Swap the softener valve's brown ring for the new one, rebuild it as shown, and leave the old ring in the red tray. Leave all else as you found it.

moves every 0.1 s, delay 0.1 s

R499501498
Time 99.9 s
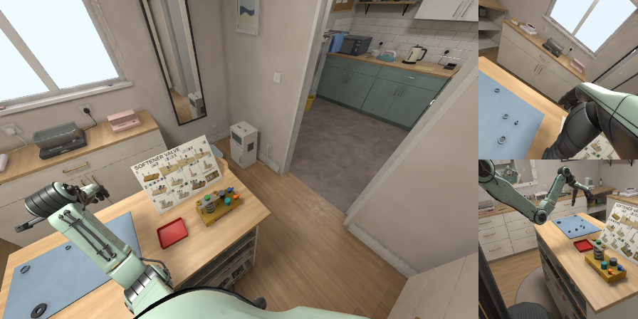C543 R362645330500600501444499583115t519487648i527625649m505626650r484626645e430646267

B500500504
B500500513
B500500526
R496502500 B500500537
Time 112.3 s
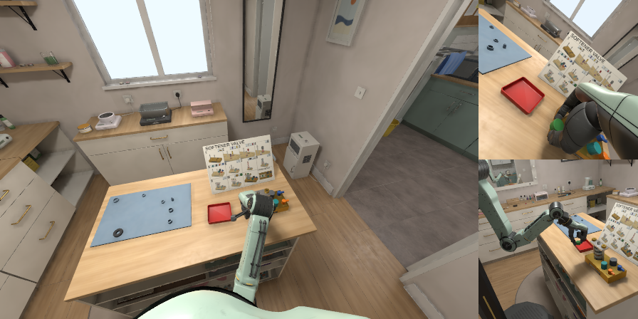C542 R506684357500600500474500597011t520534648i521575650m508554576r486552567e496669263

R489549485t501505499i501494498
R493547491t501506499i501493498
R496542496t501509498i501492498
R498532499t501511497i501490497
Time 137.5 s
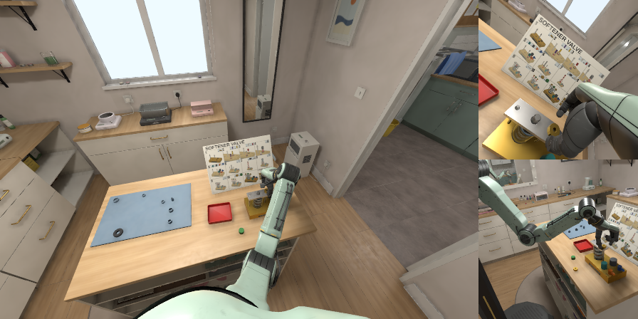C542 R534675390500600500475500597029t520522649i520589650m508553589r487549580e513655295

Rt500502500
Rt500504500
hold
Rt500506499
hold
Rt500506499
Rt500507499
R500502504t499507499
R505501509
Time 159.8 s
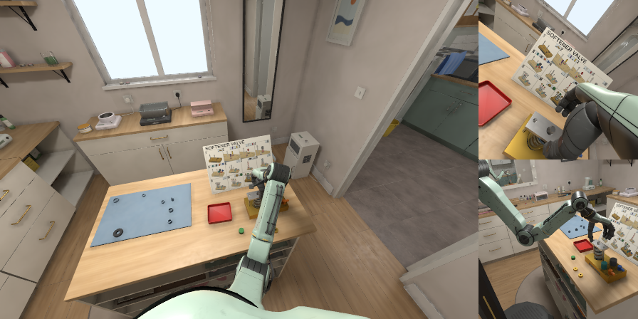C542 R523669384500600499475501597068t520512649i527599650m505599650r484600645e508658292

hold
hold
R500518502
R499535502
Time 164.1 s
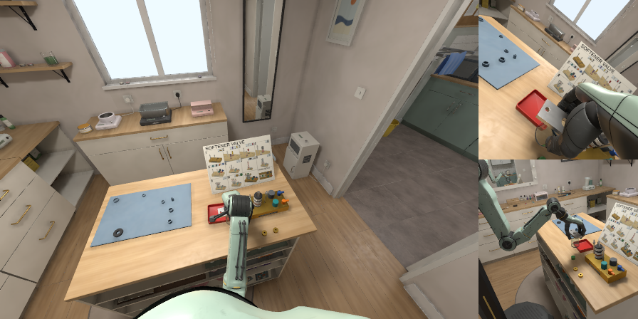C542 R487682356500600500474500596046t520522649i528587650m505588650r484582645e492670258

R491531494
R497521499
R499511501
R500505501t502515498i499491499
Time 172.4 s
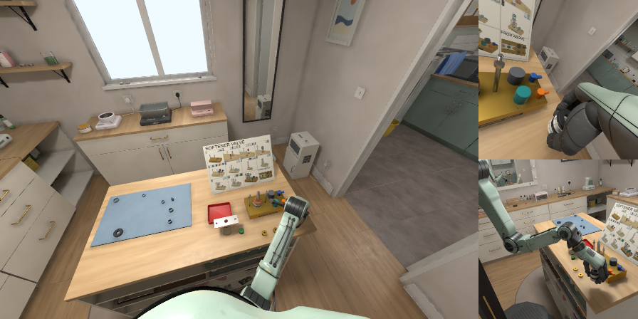C542 R567699364499600500564501577035t519529649i527582650m504583650r484577645e507666271

R501525501
R499514501
hold
hold
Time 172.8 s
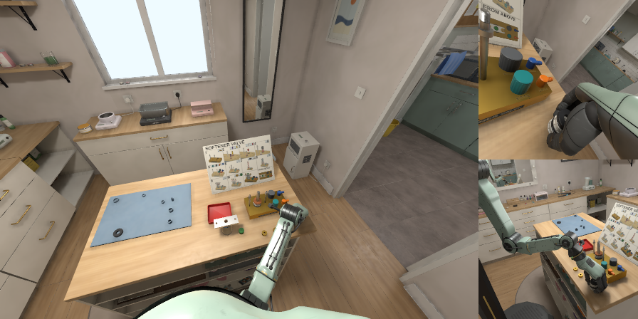C542 R568710363500600500571501571035t519529649i527582650m504583650r484577645e505667269

Rt501508498i500496499m501497499
R499504501t500499500i500499500m500499500
R499503501i500501500m500501500r500501500
hold
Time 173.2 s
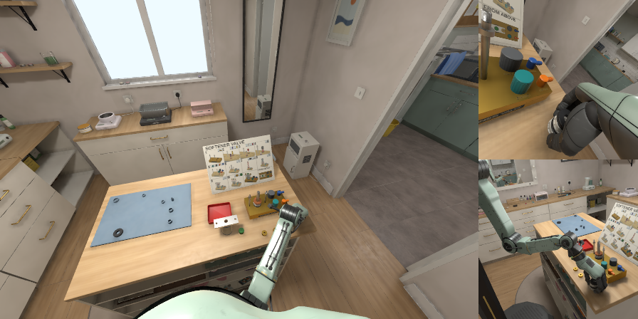C542 R568710363500600500571500571036t520527649i527582650m505583650r484577645e505667269

R500501502t500501500i500501500m500502500r500502500
R500498502t500499500i500502500r500502500
R500490502500499500500t500496500i500506500m500505500r500505500
R499482502500496500500t500493500i500509500m500507500r500512500
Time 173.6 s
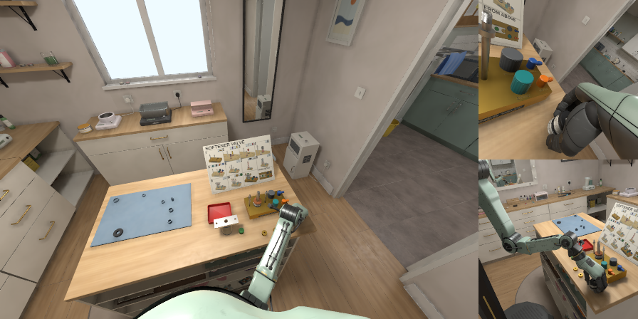C542 R568709363500600500570500571039t519526649i527584650m504586650r484579645e505667269

R497472503500491500500t500492500i500509500m500508500r500514500
R493465504500485500500r500511500
R489463507500483500500
R484464509499482500500
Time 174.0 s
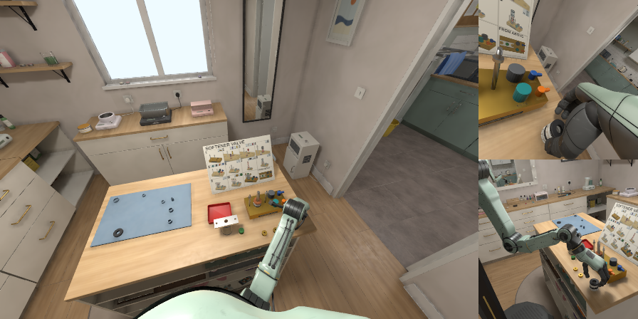C542 R566697364500600500560500580057t519518649i527594650m504594650r484593646e506666271

R479467512499482501500
R475470514500482501500
R472473515500482501500m501500500
R469477516499482501500
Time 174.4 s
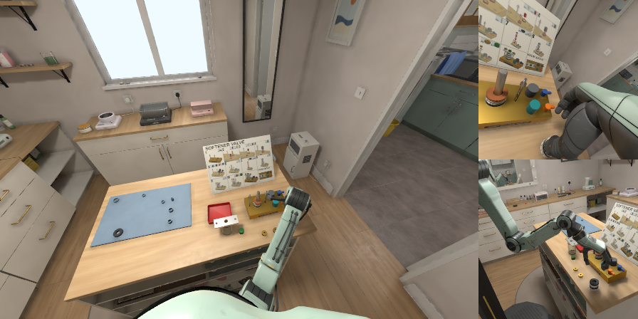C542 R558681368501600501536499593058t519517649i527594650m504595650r484595646e509664276

R468480518499482501500
R466484518500482501500
R464487519500482501500
R463490519500482501500
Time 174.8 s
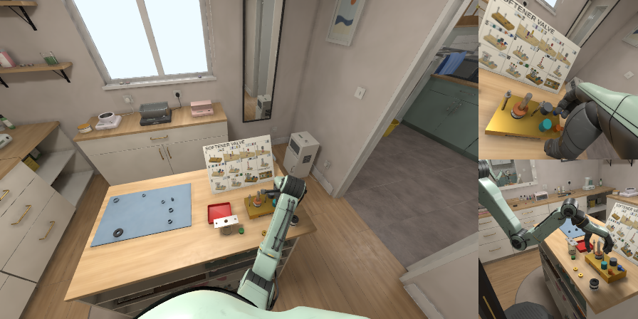C542 R544672375500600500510500600059t519517649i527594650m505595650r484595646e510661283

R463494519500482501500
R465498519500483501500
R474504515500487501500
R484507510500491501500
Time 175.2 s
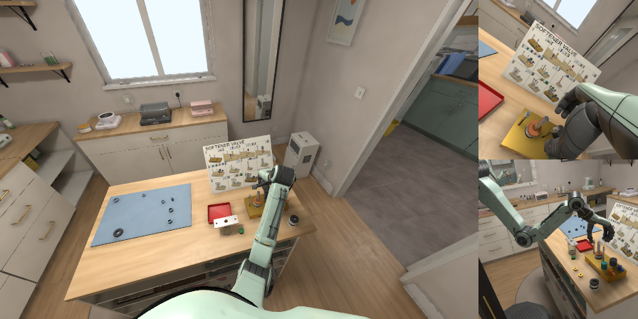C542 R528668382500600500482500598059t519517649i527594650m505595650r484595646e508659290

R493506505
hold
hold
R499502502500500500500
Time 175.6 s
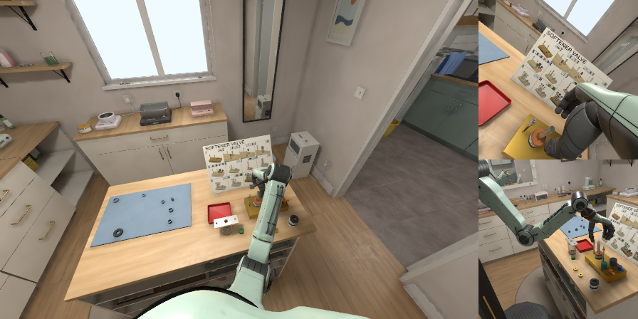C542 R523669384500600500474500597058t519517649i527594650m505595650r484595646e508658292

R499502502
hold
hold
R500516501
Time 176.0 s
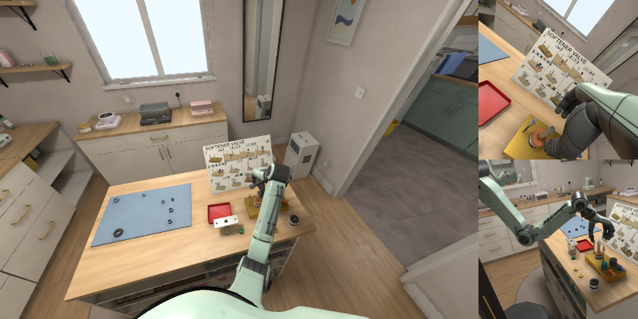C542 R523669384500600500474500597058t519517649i527594650m505595650r484595646e508658292

R500531501
R499542502
R499546502
R500540501
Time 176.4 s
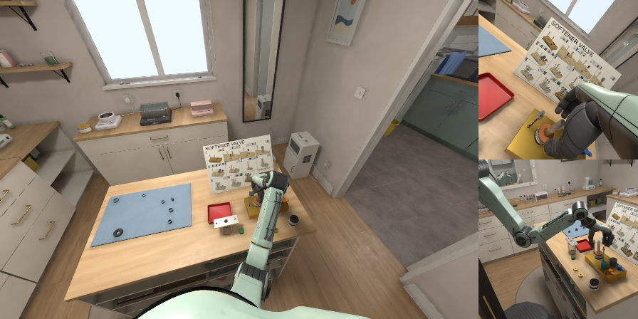C542 R523683384500600499474501597058t519517649i527594650m505595650r484595646e506660287

R500530501
R500517502
hold
hold
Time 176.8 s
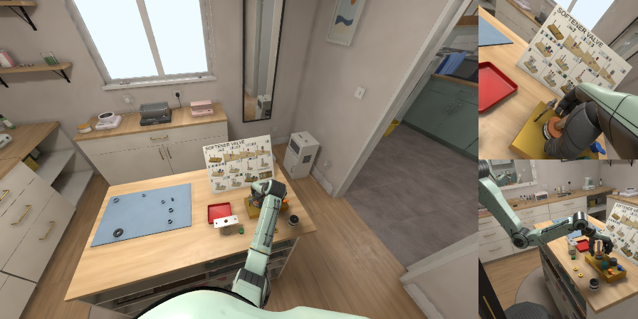C542 R523693384500600500474500597058t519517649i527594650m505595650r484595646e505662284

hold
Rt500504500i500496500m500496500r500496500
Rt500508500i500493500m500492500r500493500
Rt500510500i500490500m500490500r500490500
Rt500511500i500489500m500489500r500490500
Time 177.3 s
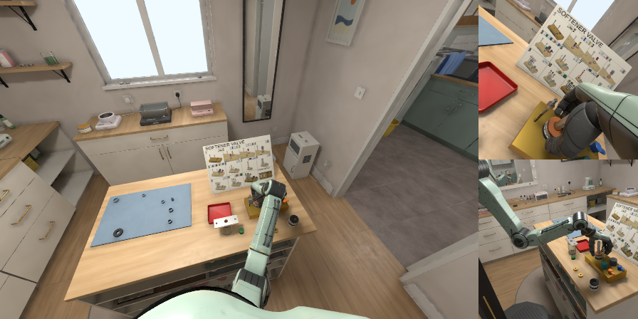C542 R523693384500600500474500597047t519522649i527589650m505589650r484590646e505662283

Rt500505500i500494500m500494500r500495500
Rt500500499i500499499m500499499r500495500
Rt501506499i500497499m500499499r500495500
Rt501511498i500495499m500497499
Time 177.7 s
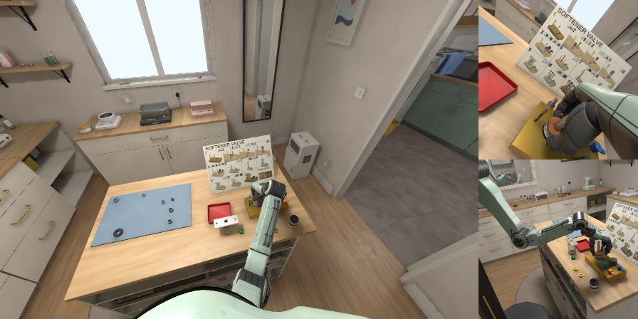C542 R523693384500600500474500597039t519526649i527583650m505583650r484581646e505662283

Rt501514498i500493499m500496499
Rt501512497
Rt501513497i500491498m500494498r499498500
hold
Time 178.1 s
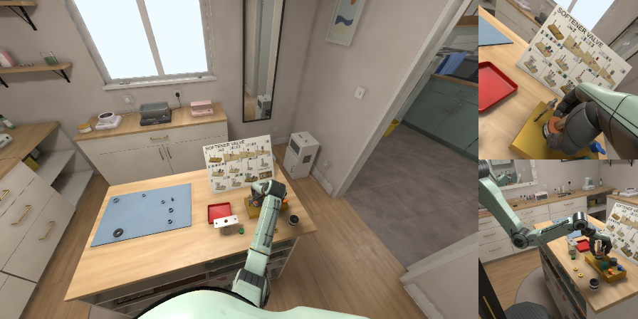C542 R523693384500600500474500597036t520528649i527583650m505584650r484577646e505662283

R500497501r500499500
R500487501
R500473502
R499461502
